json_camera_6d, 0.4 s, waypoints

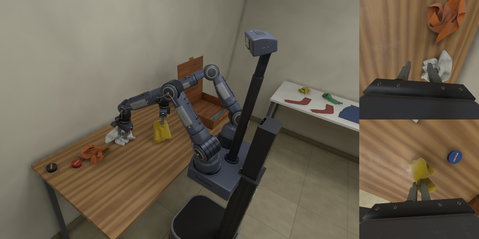R -117 18 1482, -10 83 55, -3 -55 83, 9. L -354 97 1341, -24 75 62, -78 -53 34, 44. Base. Camera 1006, 11 -83 -55
{"right": {"position": [-0.117, 0.018, 1.482], "rotation": [-0.995, -0.067, -0.075, -0.026, -0.551, 0.834], "gripper": 0.009}, "left": {"position": [-0.354, 0.097, 1.341], "rotation": [-0.582, 0.398, -0.709, -0.775, -0.534, 0.337], "gripper": 0.044}, "base": [0.000, 0.000, 0.000]}

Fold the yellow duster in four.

{"right": {"position": [-0.120, 0.010, 1.491], "rotation": [-0.940, 0.102, -0.325, -0.325, -0.550, 0.769], "gripper": 0.005}, "left": {"position": [-0.354, 0.097, 1.341], "rotation": [-0.582, 0.398, -0.709, -0.775, -0.534, 0.338], "gripper": 0.044}, "base": [0.000, -0.001, 0.000]}
